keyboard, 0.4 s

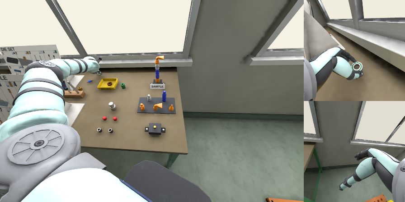R 419 108 55, -35 88 31, 66 0 75, 81, tips 13 -10 103, 18 89 104, 3 90 105. L -448 458 666, 14 87 48, 96 0 -28, 18, tips 13 -19 104, 13 -61 105, 5 -37 55. Base. Head 27 44. Camera 493, -5 78 62, 100 7 0

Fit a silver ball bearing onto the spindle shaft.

R> s1 L> d63 r51 s41 e12 x14 thumb 1 -2 0 index 0 2 0 middle 0 -1 -1
